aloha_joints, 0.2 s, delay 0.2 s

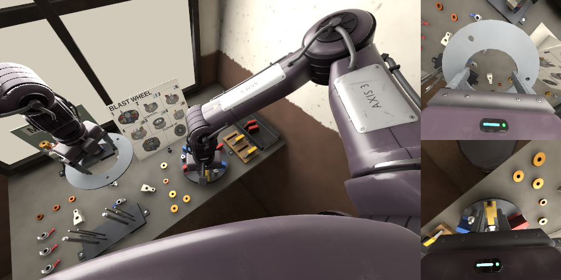R joints 101 15 -126 109 -56 0 8, 383 -48 880, 0 0 -100, 12 99 0, 27. L joints 120 54 -129 109 -71 11 15, 456 280 990, 0 0 -100, 81 -59 0, 96. Torso joints 779. Base. Camera 127 -13 1478, 55 -12 -83, -21 -98 0
[2.087, 0.934, -2.253, 1.906, -1.232, 0.196, 0.268, 0.88, 1.769, 0.256, -2.191, 1.903, -0.973, 0.005, 0.137, 0.25, 0.779, 0.000, 0.000, 0.000]

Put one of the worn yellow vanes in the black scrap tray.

[2.093, 0.936, -2.251, 1.909, -1.238, 0.200, 0.269, 1.00, 1.769, 0.256, -2.192, 1.904, -0.972, 0.004, 0.137, 0.00, 0.779, 0.000, 0.000, 0.000]
